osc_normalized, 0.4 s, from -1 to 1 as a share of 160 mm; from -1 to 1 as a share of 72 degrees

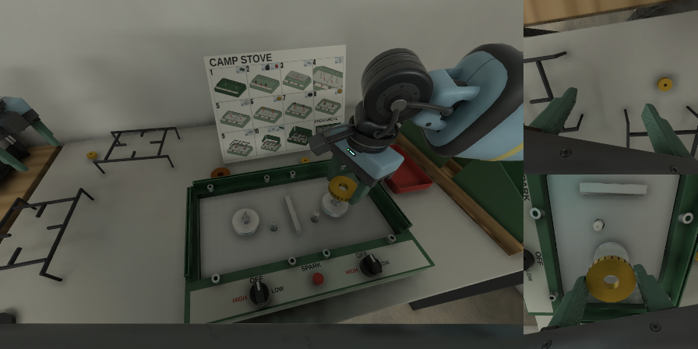R 436 -168 997, 1 -2 -100, 89 46 0, 57. L 552 560 981, 0 0 -100, 99 -16 0, 82. Base. Head 0 49. Camera 185 0 1324, 65 0 -76, 0 -100 0

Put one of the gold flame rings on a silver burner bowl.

[0.000, 0.000, -0.212, 0.000, 0.000, 0.000, 0.14, 0.000, 0.000, 0.000, 0.000, 0.000, 0.000, -0.50, 0.000, 0.000, 0.000, 0.000, 0.000]
